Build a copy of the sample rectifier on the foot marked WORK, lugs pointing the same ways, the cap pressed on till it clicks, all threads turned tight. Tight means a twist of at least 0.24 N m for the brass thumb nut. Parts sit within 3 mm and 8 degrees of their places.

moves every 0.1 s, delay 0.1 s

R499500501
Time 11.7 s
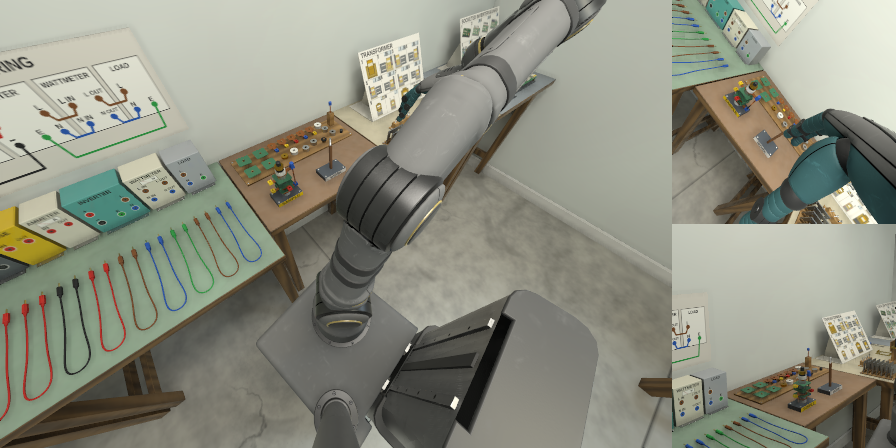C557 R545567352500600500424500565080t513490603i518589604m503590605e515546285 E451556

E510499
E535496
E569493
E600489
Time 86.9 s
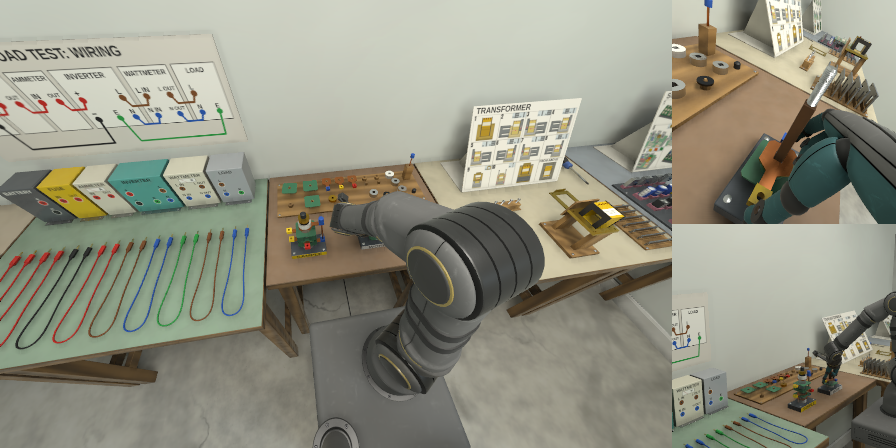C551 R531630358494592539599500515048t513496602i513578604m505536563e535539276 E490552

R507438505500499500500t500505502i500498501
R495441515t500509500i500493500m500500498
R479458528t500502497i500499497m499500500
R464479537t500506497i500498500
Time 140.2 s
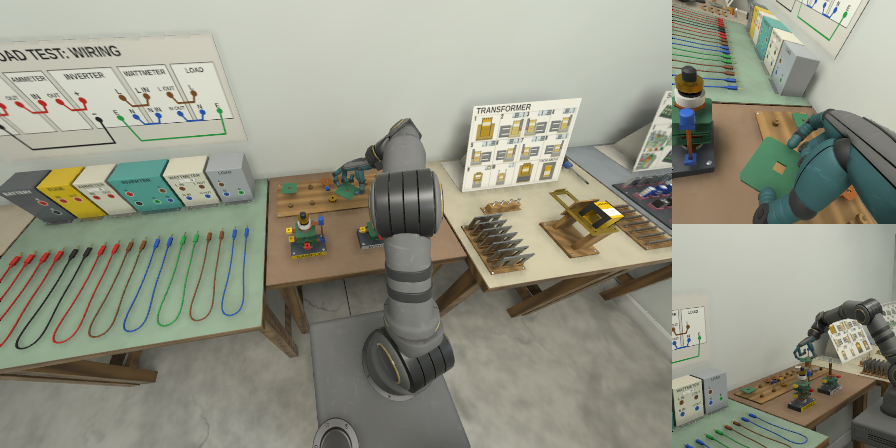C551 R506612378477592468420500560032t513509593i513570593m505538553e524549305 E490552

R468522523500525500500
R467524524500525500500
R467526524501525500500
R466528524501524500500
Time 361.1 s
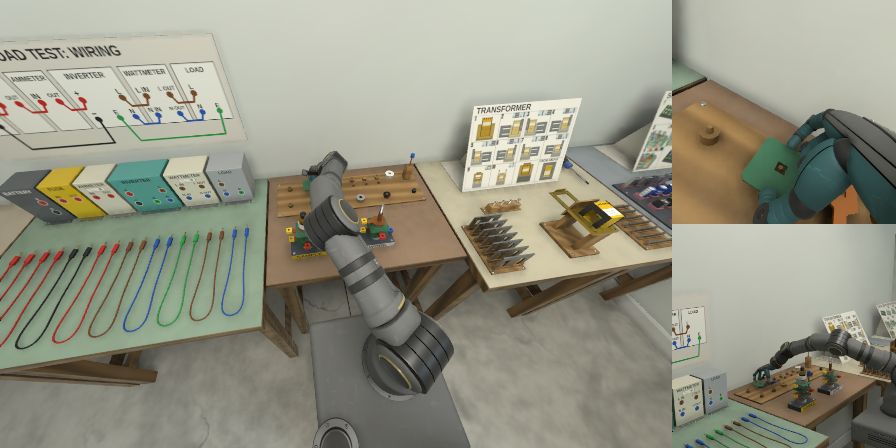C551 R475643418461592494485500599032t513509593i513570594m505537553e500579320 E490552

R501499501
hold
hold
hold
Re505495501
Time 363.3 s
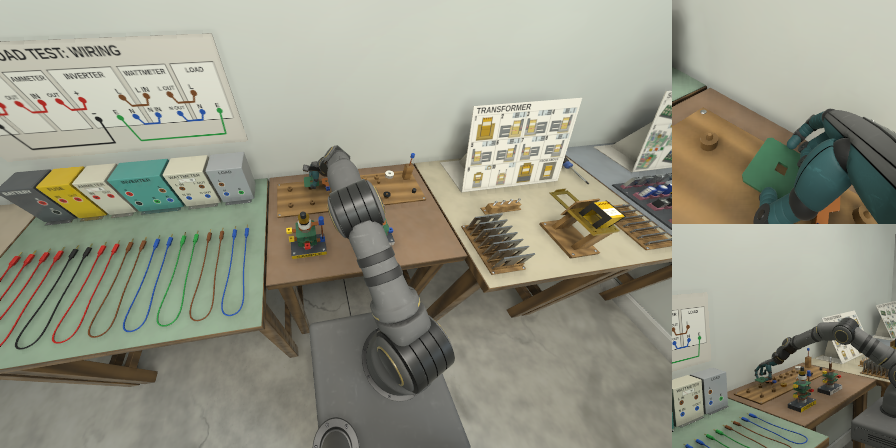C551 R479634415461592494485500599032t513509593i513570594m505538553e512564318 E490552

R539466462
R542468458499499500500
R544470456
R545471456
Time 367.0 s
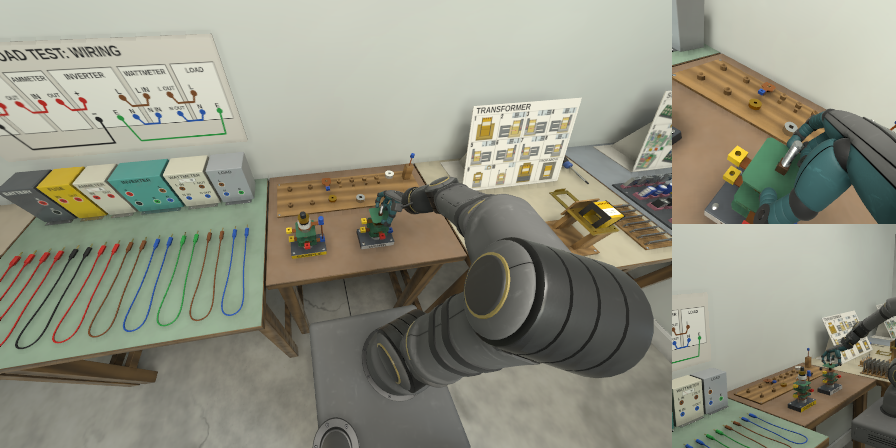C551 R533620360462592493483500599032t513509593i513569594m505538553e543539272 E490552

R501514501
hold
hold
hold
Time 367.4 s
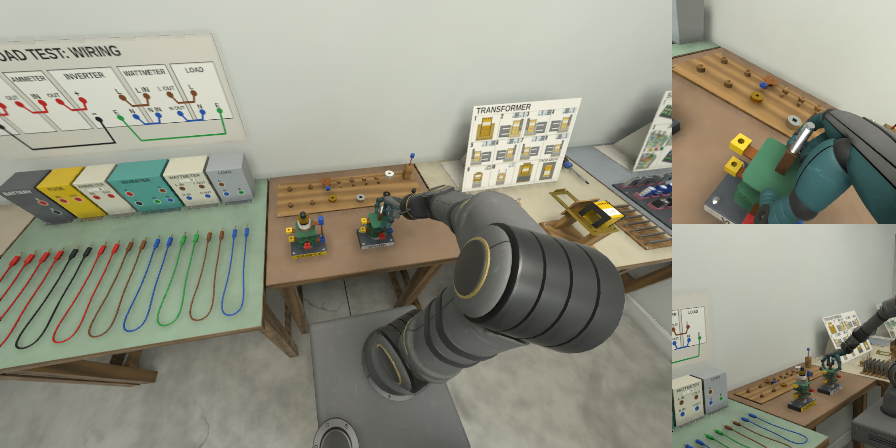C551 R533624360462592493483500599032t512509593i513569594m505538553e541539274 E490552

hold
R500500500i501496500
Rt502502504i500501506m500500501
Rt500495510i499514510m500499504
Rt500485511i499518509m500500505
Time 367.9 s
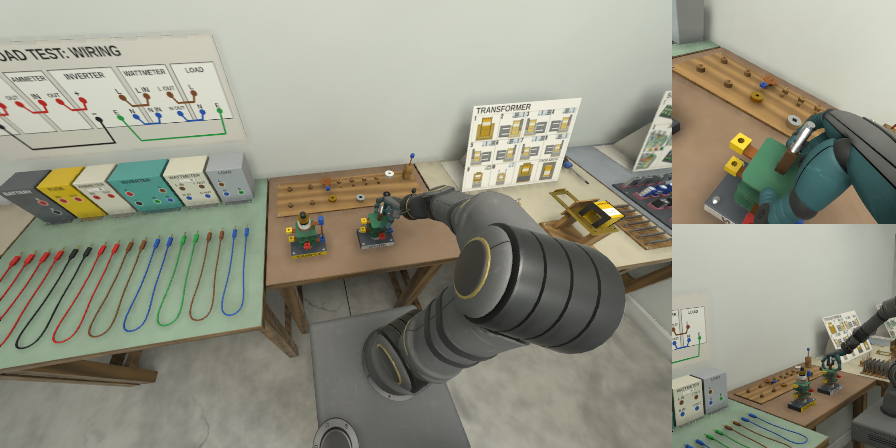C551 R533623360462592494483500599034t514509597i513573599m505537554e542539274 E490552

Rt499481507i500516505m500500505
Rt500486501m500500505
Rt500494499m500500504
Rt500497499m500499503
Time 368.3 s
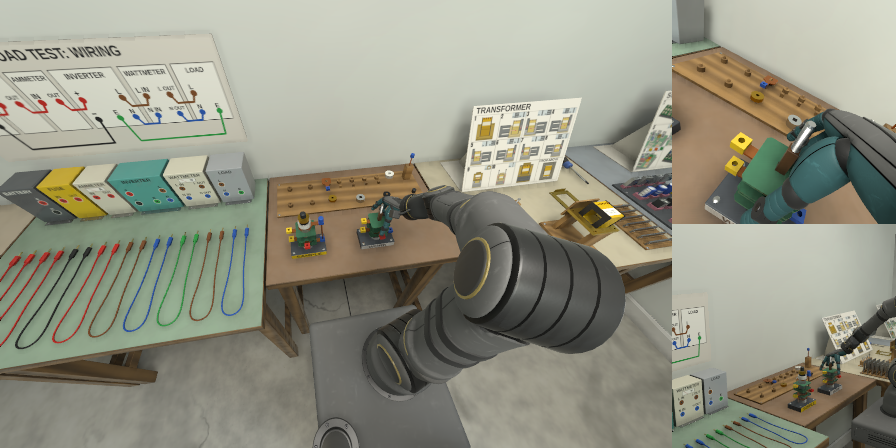C551 R533624360462592493483500599059t513491604i513589604m505537561e542539274 E490552

hold
Rt500499500
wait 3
R508491504500498500500t500505501i500490501
R516483510500496500500t500511501i500484501
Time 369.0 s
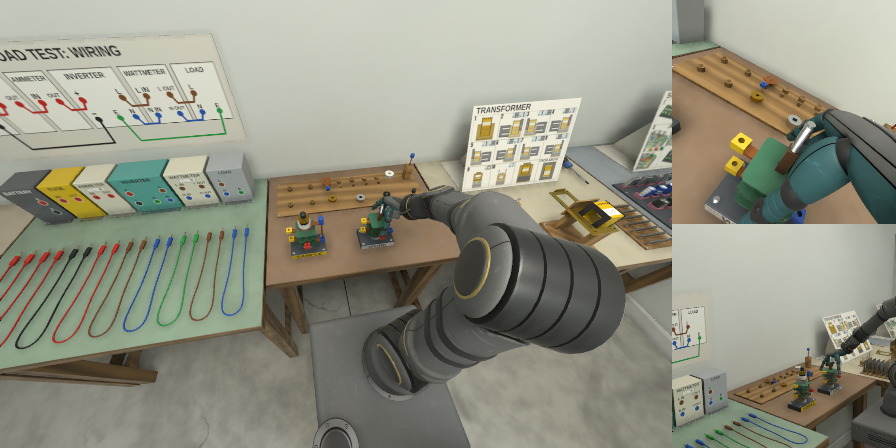C551 R533624360462592493483500599060t513490603i513589604m505536562e541539274 E490552

R519479527500492501500i500484501
R515483543500488500500t500513500i500487500
R503496556500485500500t500512500i500494500
R493509562500484500500t500502500
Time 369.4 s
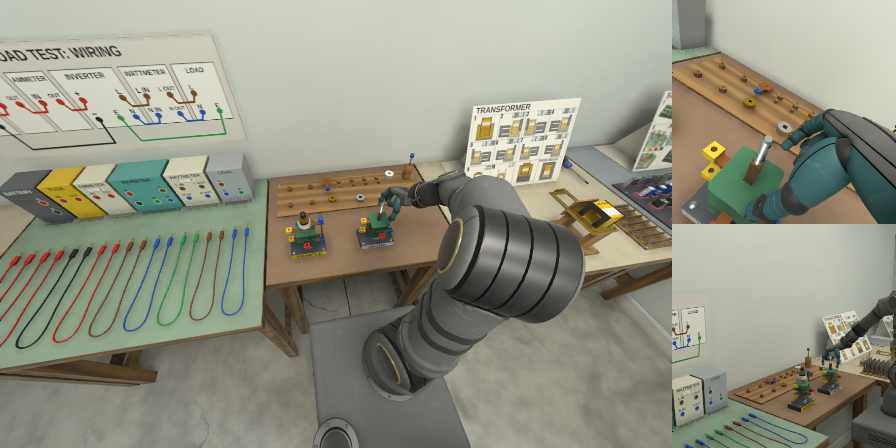C551 R538618369462592490474500597037t513503604i513570605m505536562e535541289 E490552

R484521561501484500500t500505500i500493500m500500499
R481529559501484501500t500503500i500499500m500501500
R480535555501485501500e492546562
R481537550501486501500t500499500i500502500m500500501
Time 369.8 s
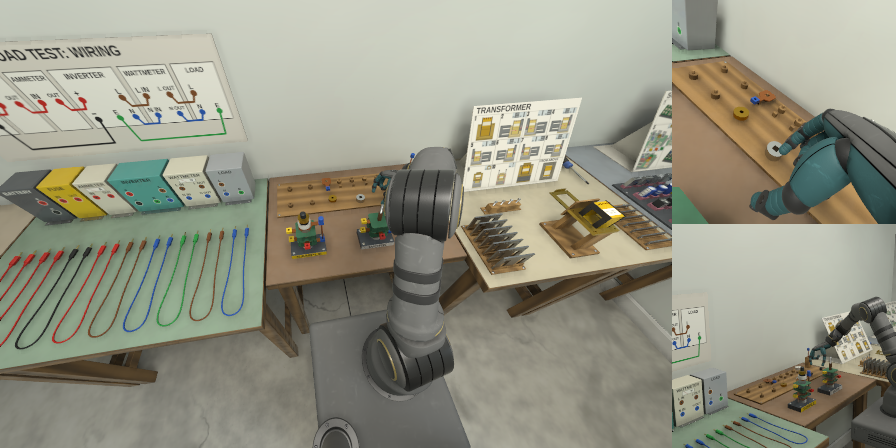C551 R534624388465592483456501590029t513509605i513566605m505537562e530554313 E490552

R484534540501488501500t500503500i500496500m500499500
R488527530501491500500t500502500i500500501
R493517518t500504500i500497500
R497508509501498500500t500501500i500502500
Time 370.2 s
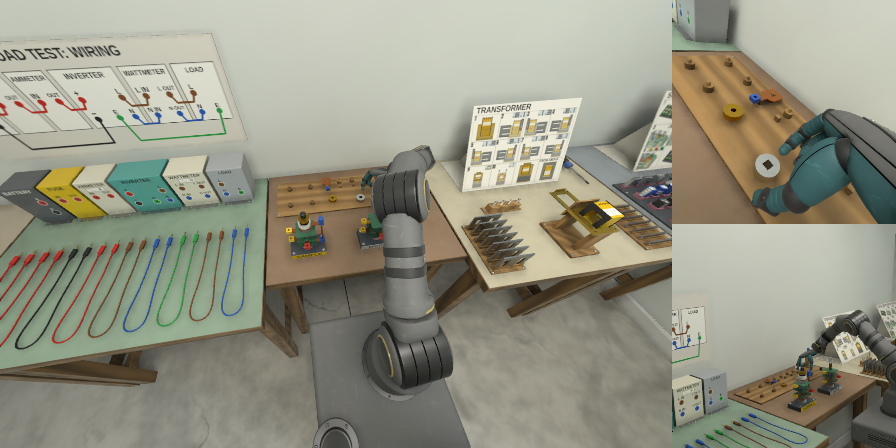C551 R529635401467592478444500583027t513511605i513565606m505536562e530566325 E490552

R499503503m500501500
hold
R500500500500500500500
hold
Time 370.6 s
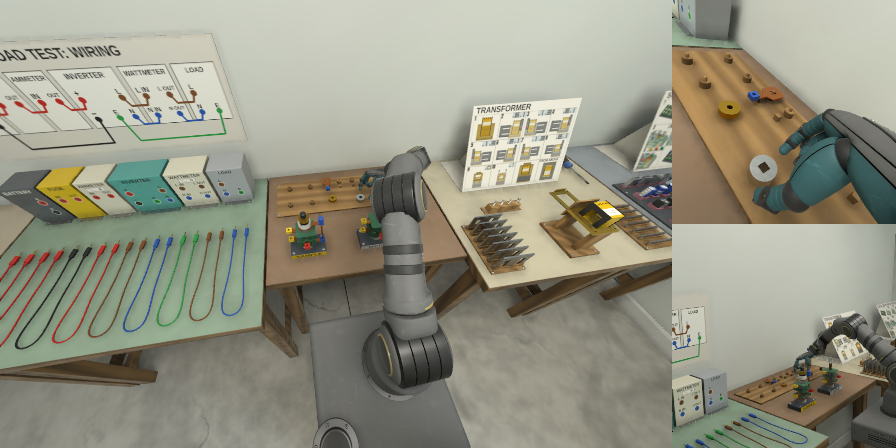C551 R528636402468592478444500583027t513511605i513567605m505537562e530567326 E490552

hold
R494505501
R489511502
R489518502
R493521501
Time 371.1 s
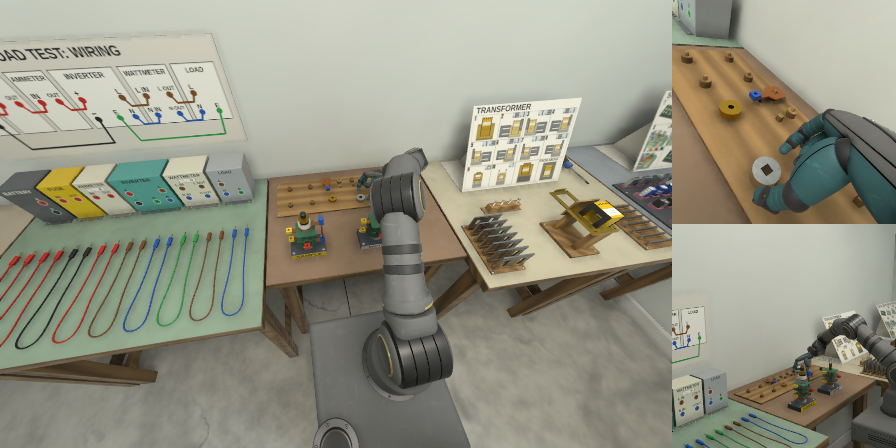C551 R525639403468592478444500583027t513511605i513567605m505537562e529568326 E490552

R497517500
hold
hold
hold
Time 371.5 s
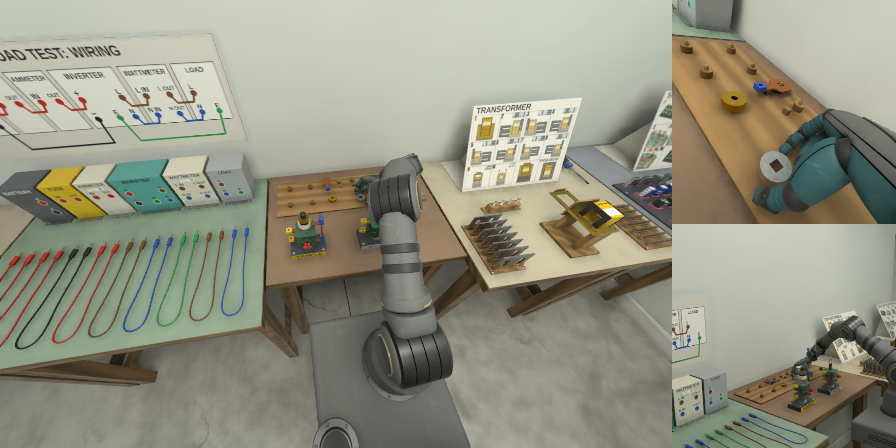C551 R524643403468592478444500583027t513511605i513567605m505537562e529569327 E490552

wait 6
Rt500506500i500494500
Rt500511500i500489500
Rt500512500i500489500
Rt500504499i501496499
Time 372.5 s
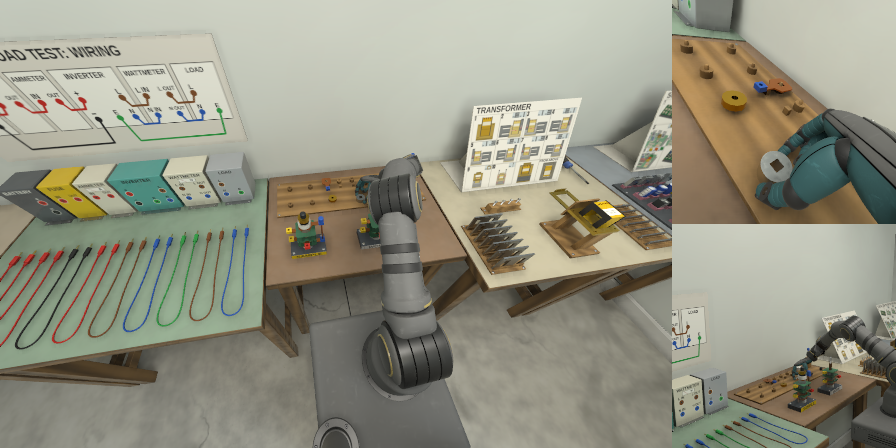C551 R524643403468592478444500583017t513519605i512559606m505537562e529569327 E490552

Rt500507498i501493498m500500498
Rt501510497i502490497m500500497
hold
Ri501490498m500500497
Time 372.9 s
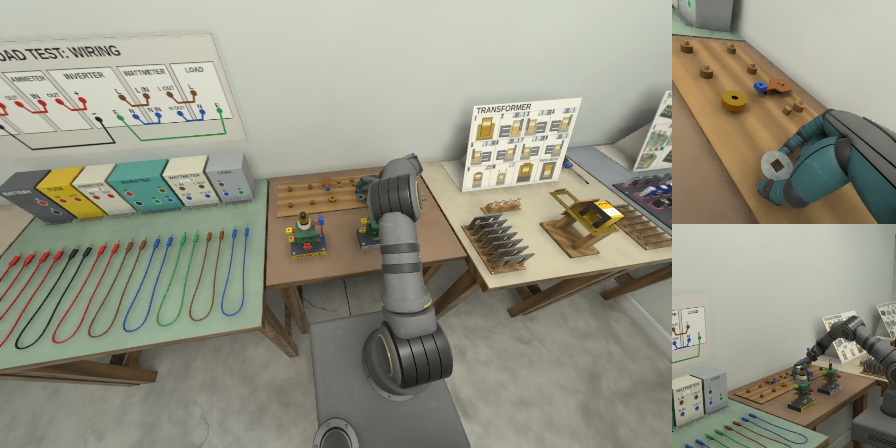C551 R524643403468592478444500583015t513520604i513559605m506537559e529569327 E490552

hold
Rm500500497
hold
hold
R501494498m500500498
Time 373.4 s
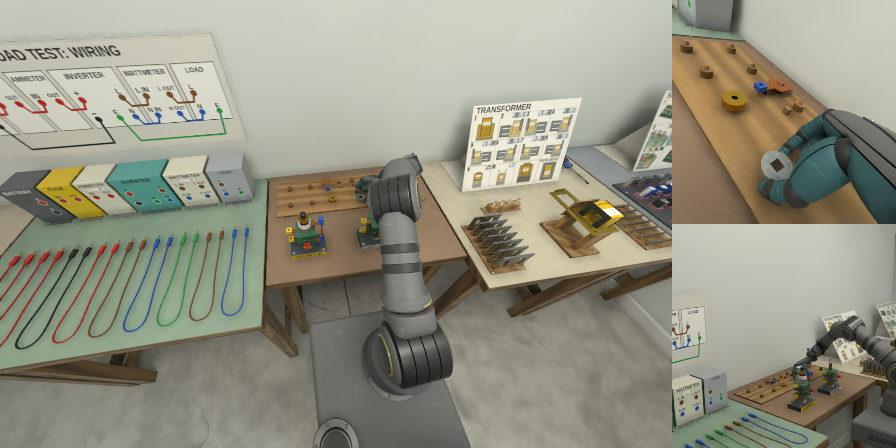C551 R524643403468592478444500583015t513520604i513559605m506537556e529569327 E490552

R502484497
R504471491
R508459482m500500498
R511451471e497466472
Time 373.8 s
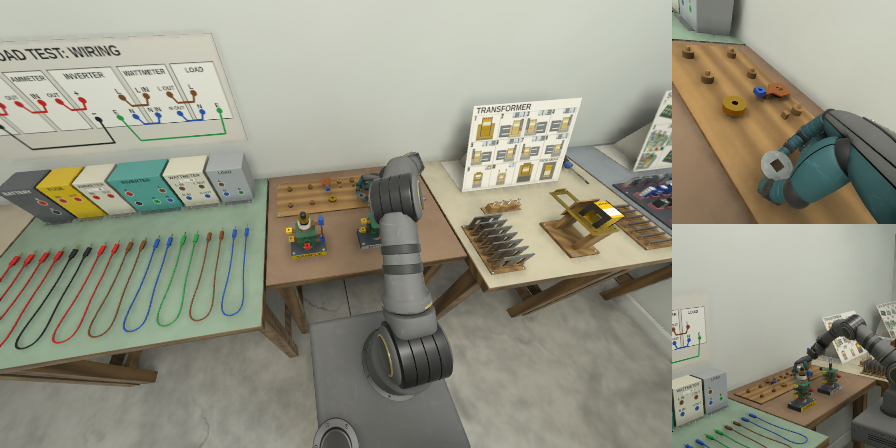C551 R525638401468592478444500583015t513520604i513559605m506537555e529565324 E490552

R514448463
R514449457
R514451454
R513452451499500500500
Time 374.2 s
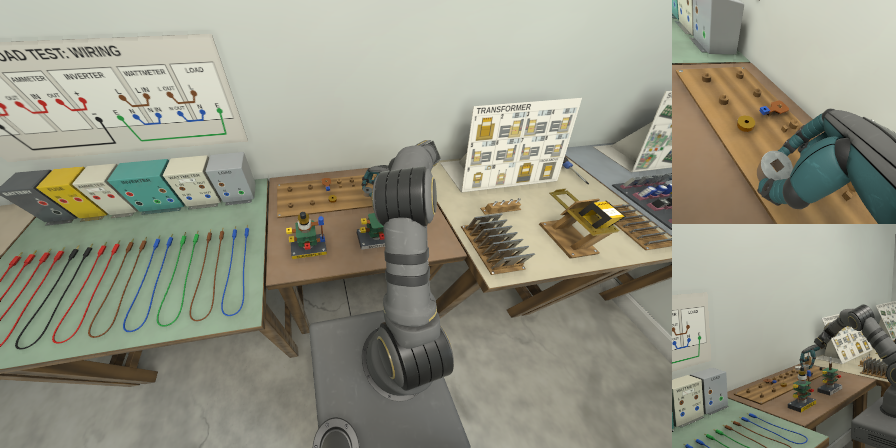C551 R529621389468592479444499583015t513520604i513559605m506537553e529552311 E490552

R512453449
R510456448
R508459447
R505470452
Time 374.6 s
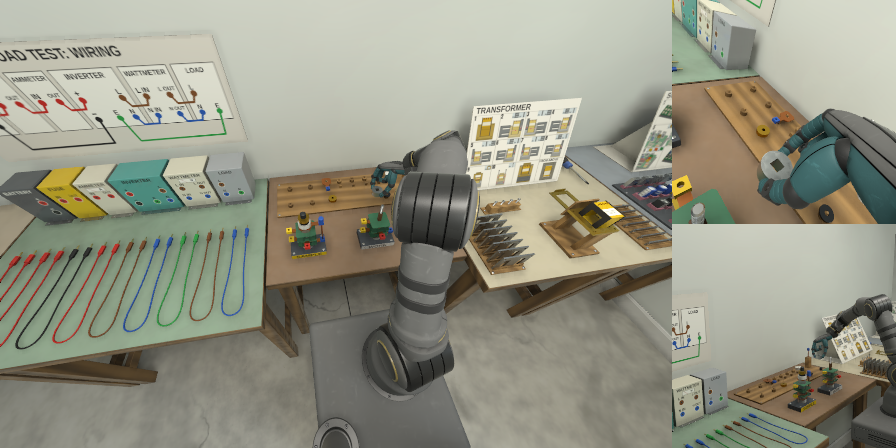C551 R533606373468592479444500583015t513520604i513559605m506537553e534542292 E490552

R503486461
R501499475499500500500
R500503487
hold
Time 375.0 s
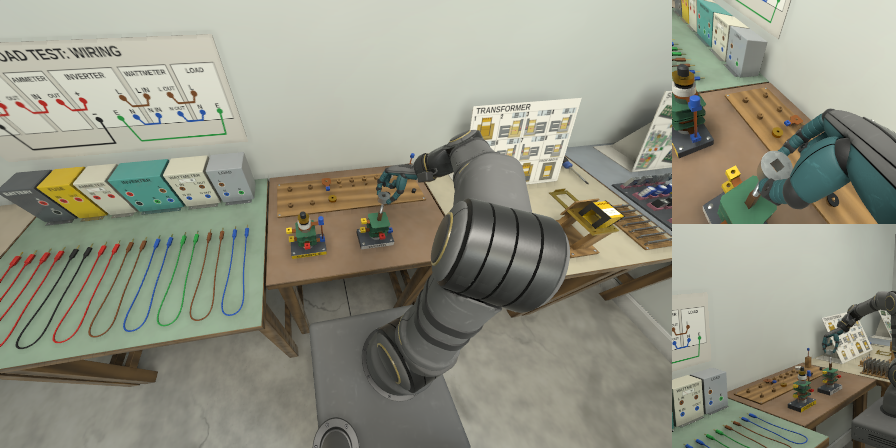C551 R534602361467592479444500583015t513520604i513559605m506537553e539539280 E490552

hold
hold
hold
R500503502
R500506502
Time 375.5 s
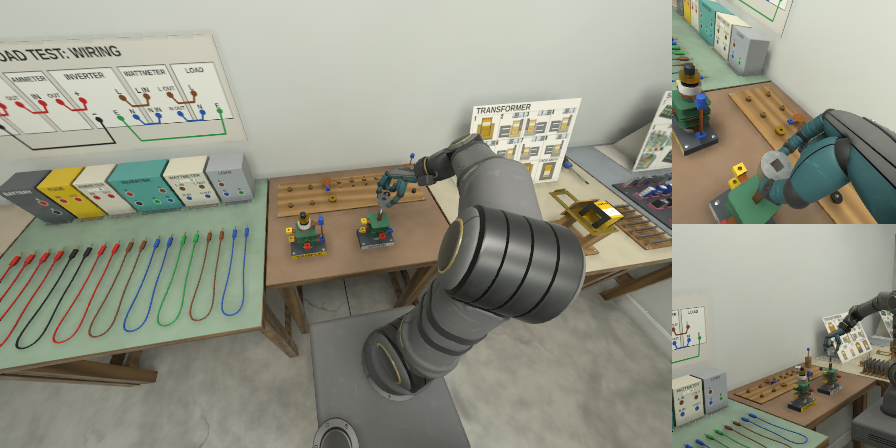C551 R534602360468592478444500583015t513520604i513559605m506537553e539539280 E490552

R500511502
R501515501
R501518501
R501520501
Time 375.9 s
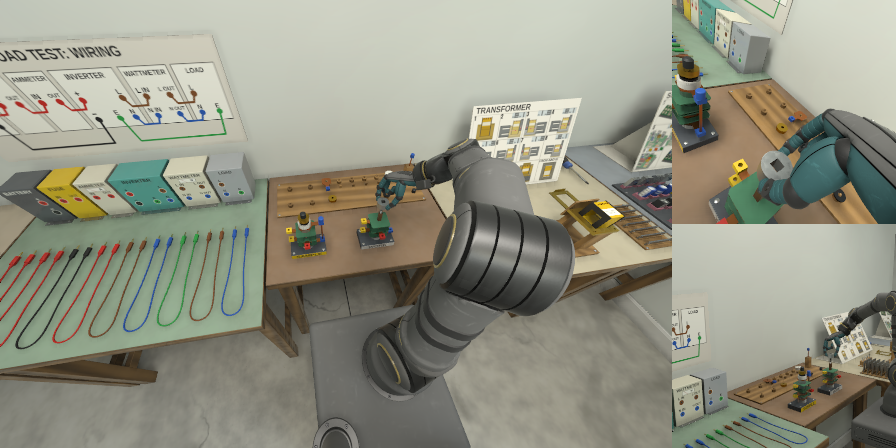C551 R534606360467592478444500583015t513520604i513559605m506537553e538540282 E490552

R500520501
R500520501
R500521500
R500522500
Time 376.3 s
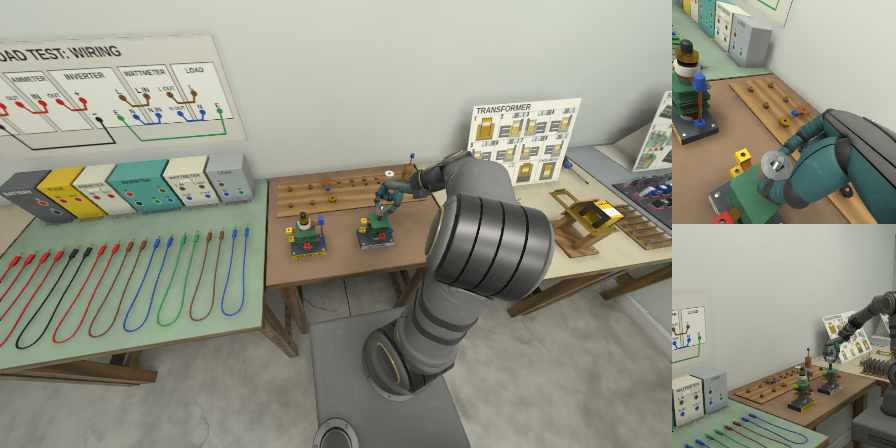C551 R534613360467592478444500583015t513520604i513559605m506537553e537540285 E490552

R500522500
R500520501
R501514501
hold
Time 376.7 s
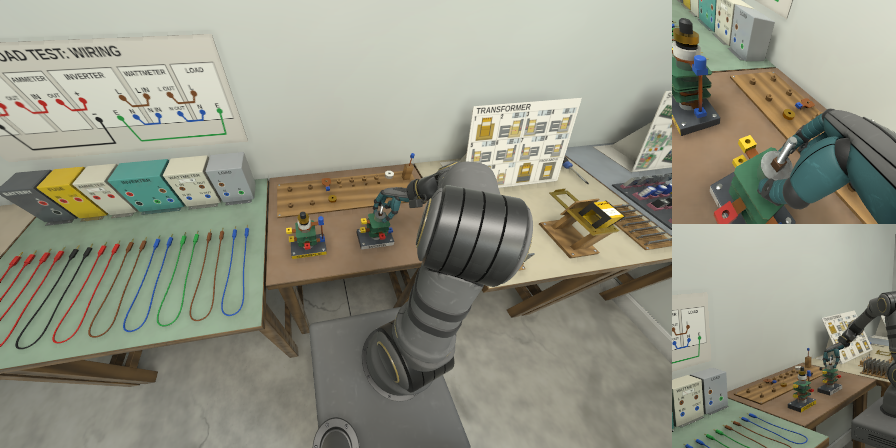C551 R534620360468592478444500583015t513520604i513558605m506537553e535541289 E490552

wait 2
R500500500
hold
Rt500505499i500495499
Rt501500500i500499500
Rt500499500i500501500
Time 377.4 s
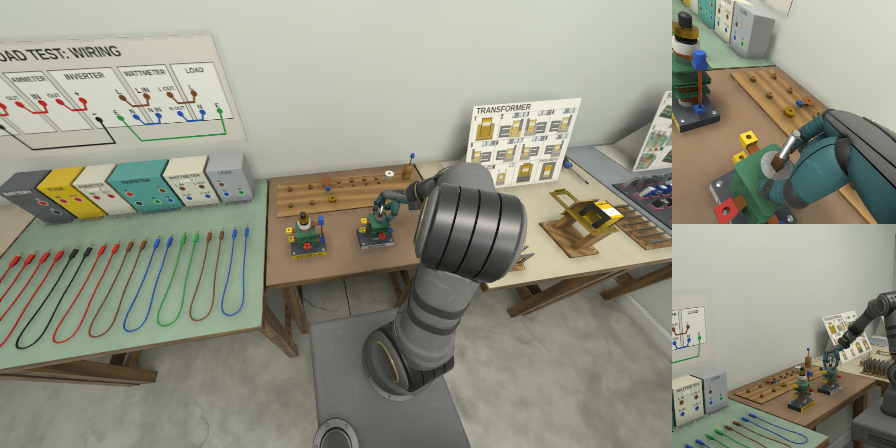C551 R534620360468592478444500583016t513519604i512559605m506537553e535541289 E490552

Rt500498500i500502500
Rt500498500i500502500
Rt500497500i500503500
Rt499492500i500509500m500499503
Rt499487500i500514500m500500505
Rt499482500i500518500m500501506
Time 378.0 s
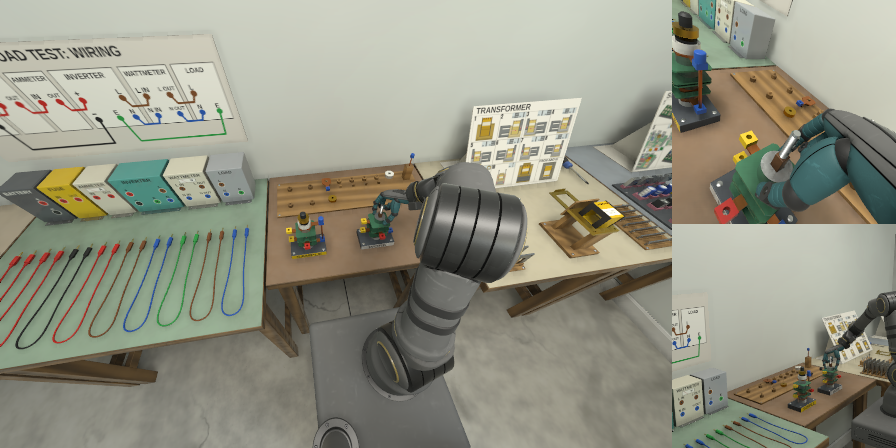C551 R534621360468592478444500583025t513513604i512565605m506536554e535541289 E490552

Rt500484500i500518499m500500505
Rt500486500i500513499m500500505
hold
hold
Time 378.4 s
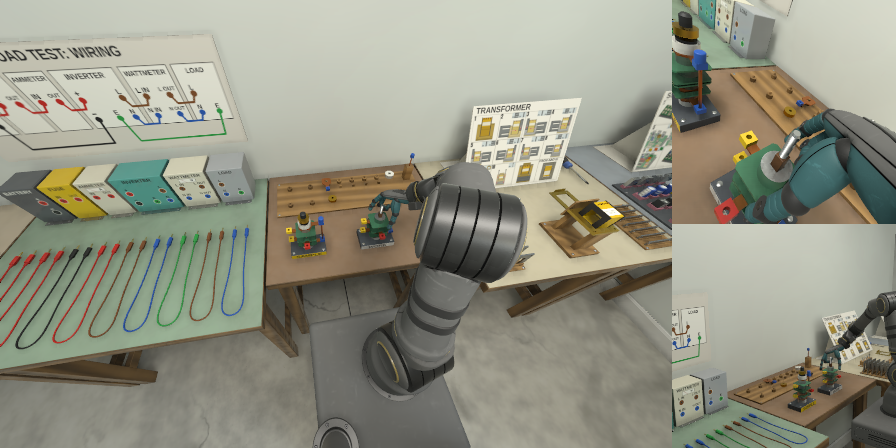C551 R534621360468592478444500583054t512494604i512586605m506537561e535541289 E490552

hold
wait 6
R505497505500501500500
R513491514500503500500
R516489529500506500500
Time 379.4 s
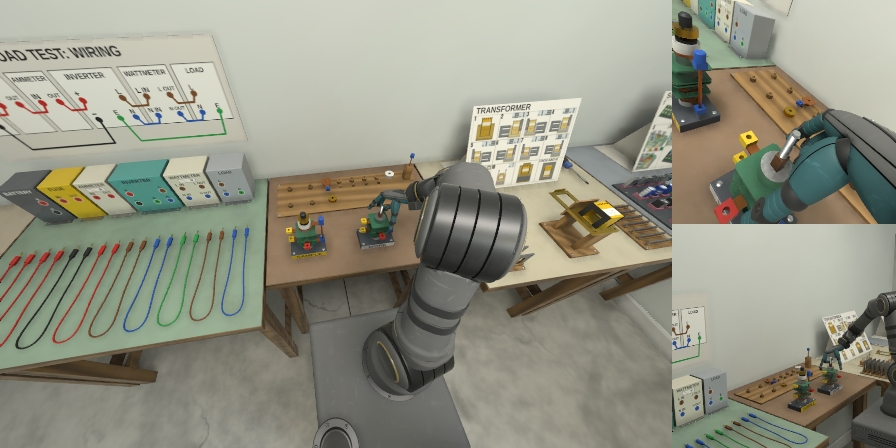C551 R535620361467592478445500583057t512492604i512587604m506537562e535541290 E490552

R512493547500508500500e488515538
R501500559500509500500e484520545
R488507565500510500500e483524546
R476512564501510500500e483524539
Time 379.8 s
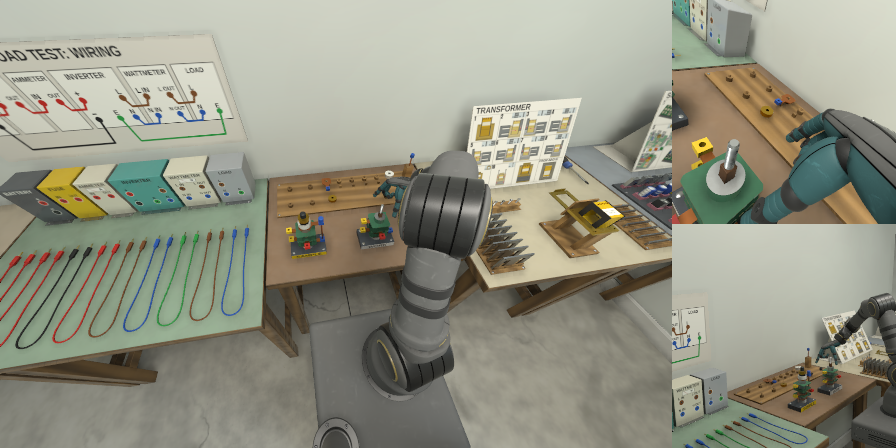C551 R538618376466592481452501588057t512492604i512587604m506537562e531547303 E490552

R466515561501511500500
R458517557501511500500
R453517553501511500500
R449518549501511500500
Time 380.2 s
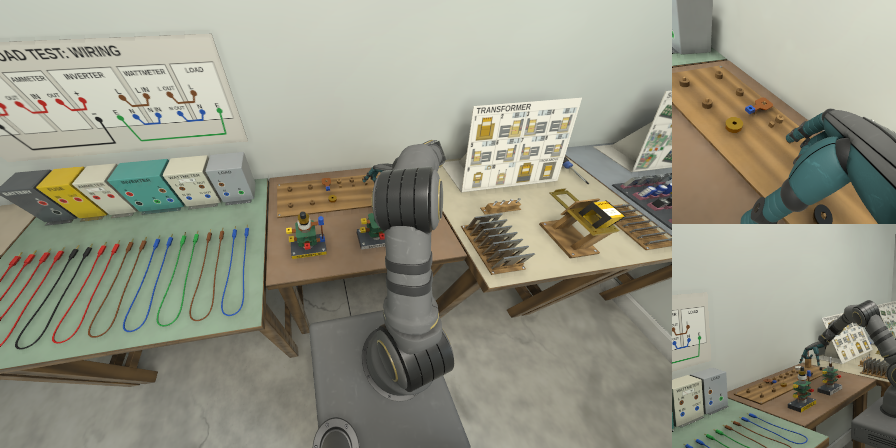C551 R527623395464592485462501593057t512492604i512587604m506537562e525555313 E490552

R446519545501511500500
R444520542501511501500
R443521538501511501500
R448521532501510501500
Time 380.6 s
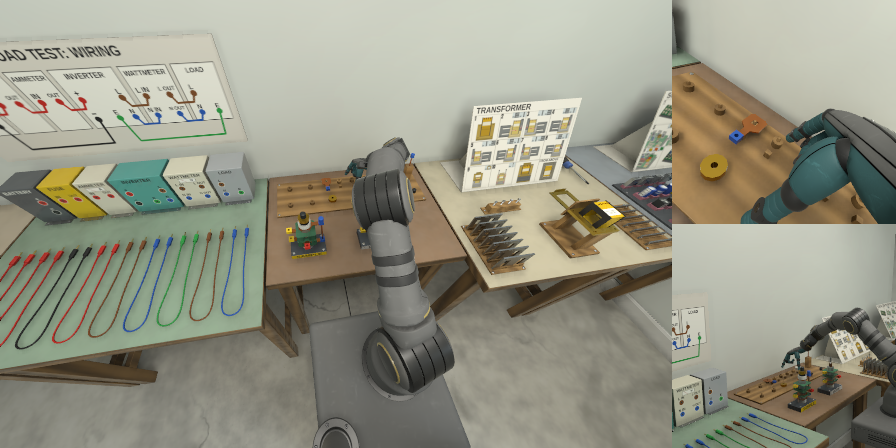C551 R509629410462592489474501596057t512492604i512587604m506537562e518563319 E490552

R457521525501509500500
R472517516501507500500e483518507
R485510509
hold
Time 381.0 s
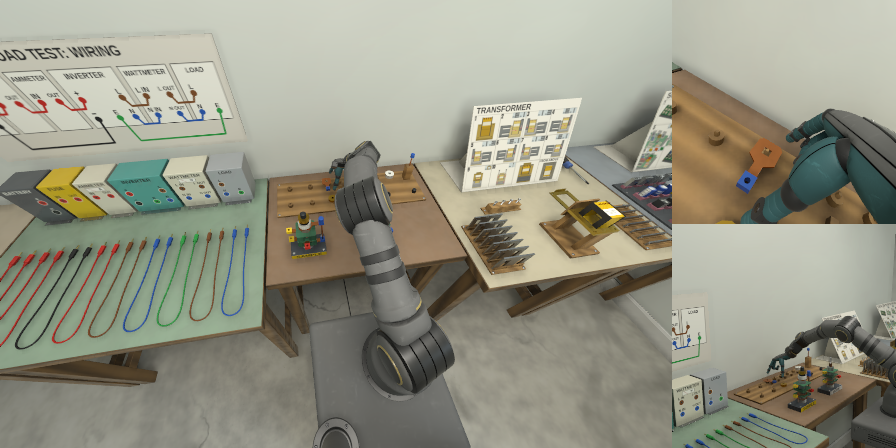C551 R496636418461592493483500599057t512492604i512587604m506537562e512569322 E490552

hold
hold
hold
R495505504
R491512507
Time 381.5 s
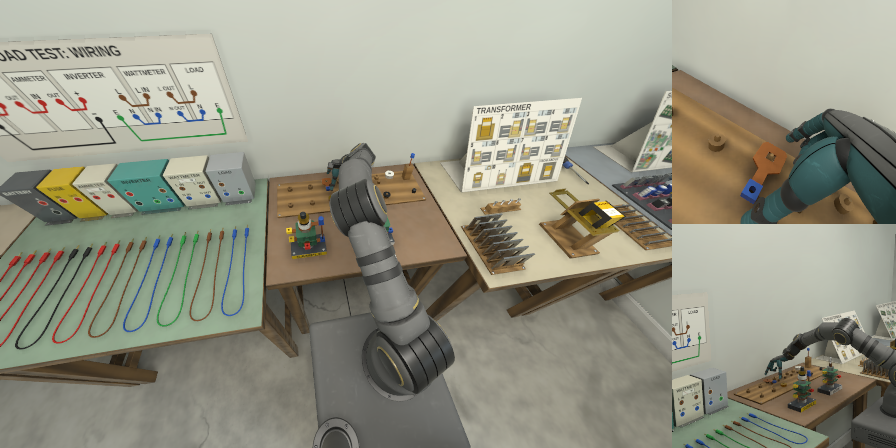C551 R495636419461592494484500599057t512492604i512587604m506537562e512570322 E490552

R490519507
R494522504
R498517502500500500500
hold
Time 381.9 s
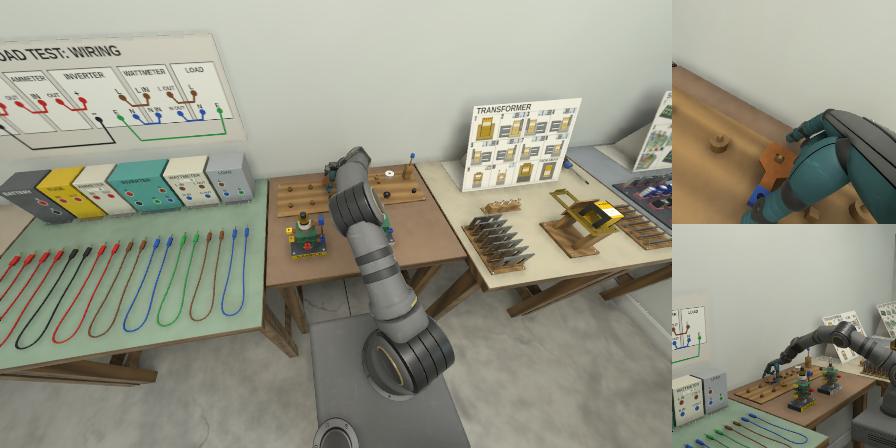C551 R493642421461592494484500599057t512492604i512587604m506537562e511574325 E490552

hold
hold
hold
Rt500505501i500498501
Rt500507501i500492501
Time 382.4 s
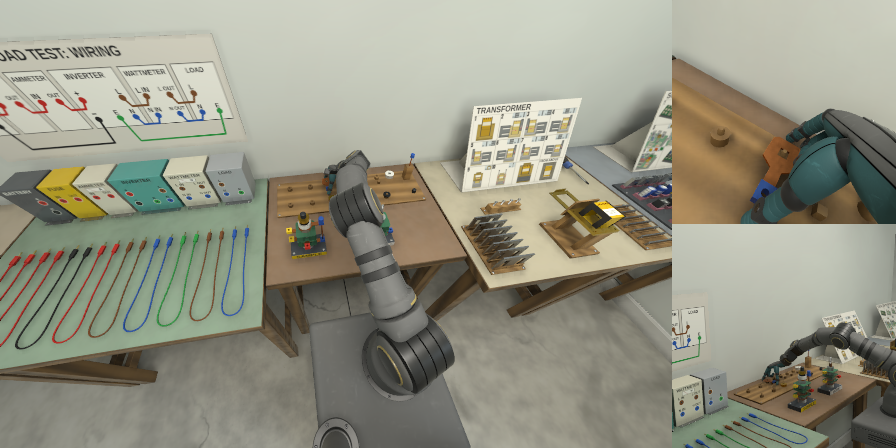C551 R492644421461592494484500599056t512492604i512587605m506537562e511575325 E490552

Ri500495501
Rt500504500i500497500
Rt500503501i500501500
Rt500509502i500496501m500500498
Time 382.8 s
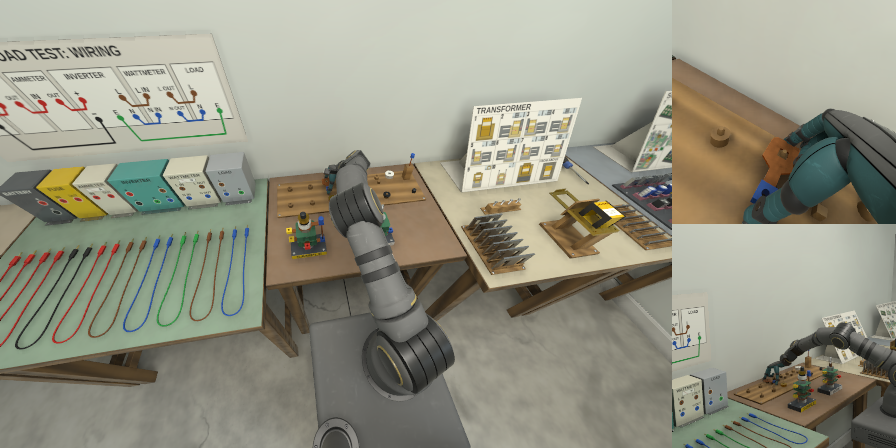C551 R492644421461592494484500599050t512496604i512581606m506537562e511575325 E490552

Rt501514502i501491502m500500497
Ri501489502
Ri500488502m500500497
Rt500511501m500500497
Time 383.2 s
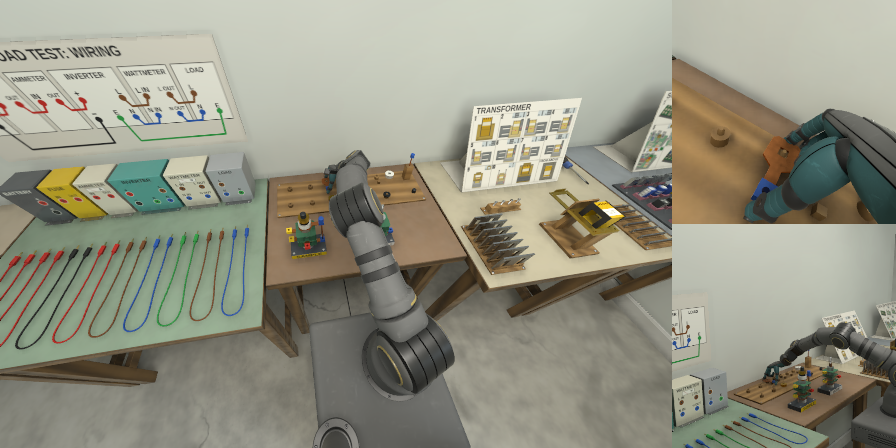C551 R492643421461592494484500599047t513499605i513581606m506537559e511574325 E490552

hold
Rm500500497
hold
hold
Rm500500498
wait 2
R500499500m500501498
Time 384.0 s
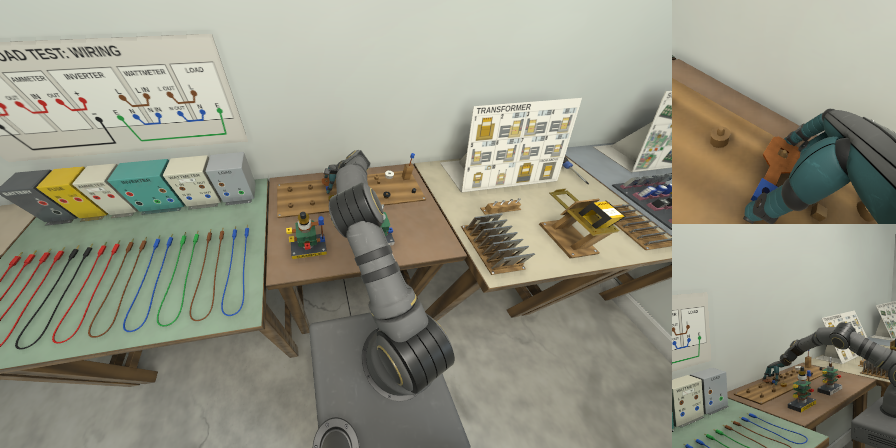C551 R492643421461592494484500599047t513499605i513581606m506537554e511574325 E490552

R500497500
hold
hold
hold
hold
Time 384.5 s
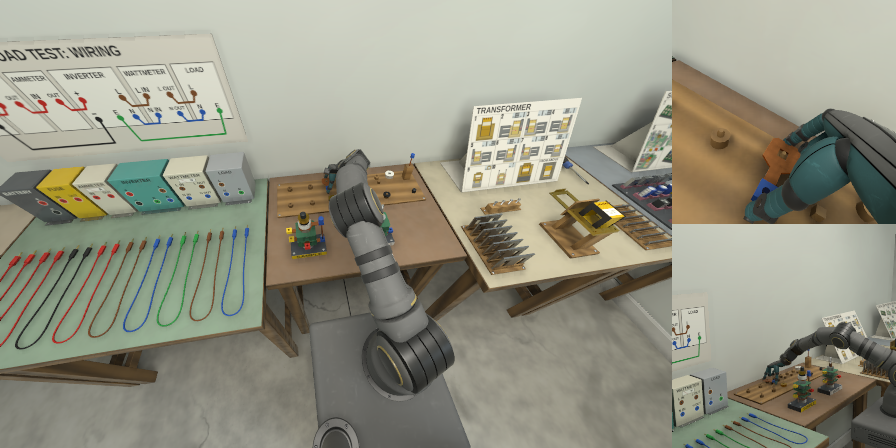C551 R492643421461592494484500599047t513499605i512580606m506538552e511574325 E490552

hold
R501501500t500506501i500495501
R501503500t501500500i500501500
Rt500499500
Rt500499500i500501500
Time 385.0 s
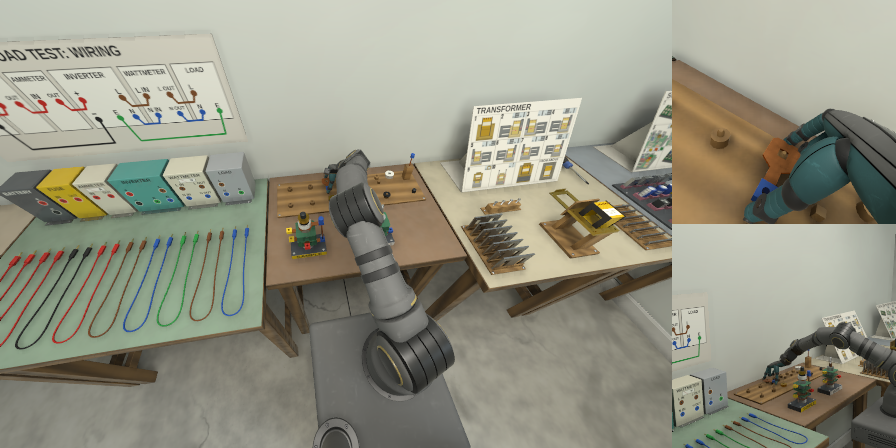C551 R492643421461592494484500599049t513497605i512582606m506538552e512574325 E490552

Rt500499500i500501500
hold
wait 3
Rt500504501i500498501m500499510
Rt500509502i500492502m500499507
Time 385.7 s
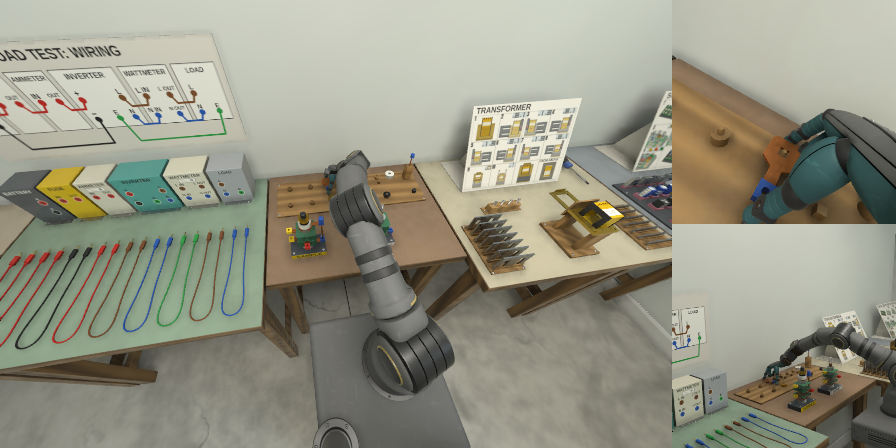C551 R492644421461592494484500599052t513496605i513583606m506538552e512575325 E490552

Rt500514501i500487502m500499503
R500500499t500513501m500500497
Rm500500497
Rt500510501m500500497
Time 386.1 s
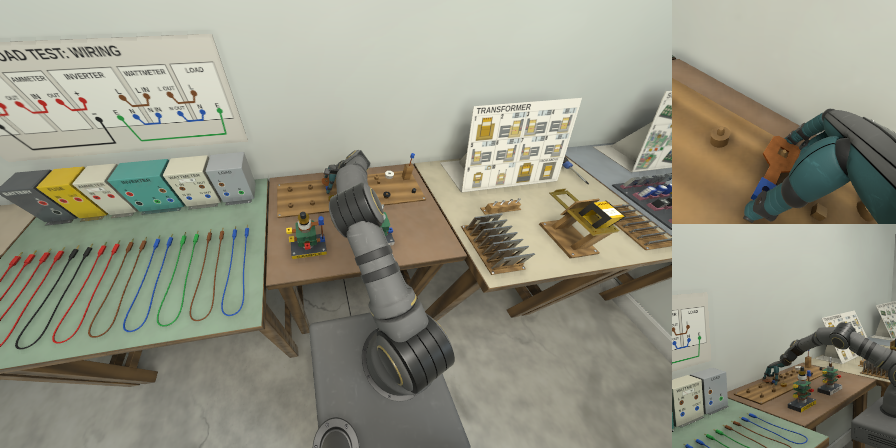C551 R492644421461592494484500599045t513500606i512581606m506537557e511574325 E490552

Rt500509501
Ri501488502m500500498
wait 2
Rm500501499
hold
R501499500
R501498500
